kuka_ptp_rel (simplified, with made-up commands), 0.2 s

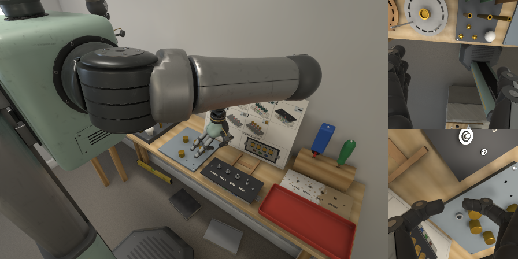R joints 81 32 -106 103 -71 -10 10, 458 -138 60, -3 1 -100, -87 49 4, 23, tips 0 -21 129, 23 102 130, 0 19 130, -23 102 129. L joints -8 126 13 128 -68 29 -130, 389 388 349, 0 0 -100, 0 -100 0, 126, tips 0 76 145, 23 -74 147, 0 -74 147, -23 -74 147. Torso joints 820. Base. Camera -64 -496 654, 58 54 -61, 64 -77 -6

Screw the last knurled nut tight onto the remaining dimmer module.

R: PTP_REL {A1 -1.05, A2 -7.15, A3 1.06, A4 -6.65, A5 -0.25, A6 1.10, A7 6.61}
R: GRIP(22.9)
L: PTP_REL {A1 0.02, A2 0.07, A3 0.04, A4 -0.07, A5 -0.03, A6 0.12, A7 -0.04}
